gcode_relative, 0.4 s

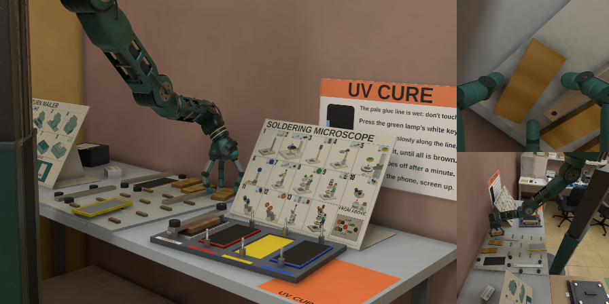R 447 347 38, 0 0 -100, -85 52 0, 77, tips 0 -47 153, 40 23 152, -41 23 153. Base. Camera 237 -1385 467, 13 98 -18, 99 -13 2

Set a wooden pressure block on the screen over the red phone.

G91 G1 X-0.2 Y-0.1 Z-11.3 A0.0 B0.0 C0.0 S76.8
